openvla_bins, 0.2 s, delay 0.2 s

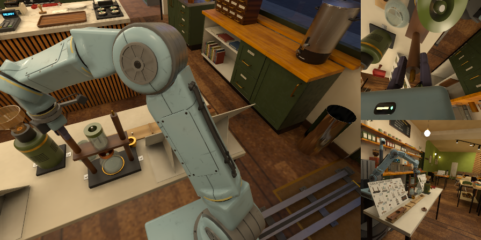R -350 47 530, 1 68 73, 89 34 -32, 29. Base. Camera 697, 0 -67 -74

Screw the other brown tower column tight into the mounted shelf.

127 125 130 128 75 70 101 128 128 128
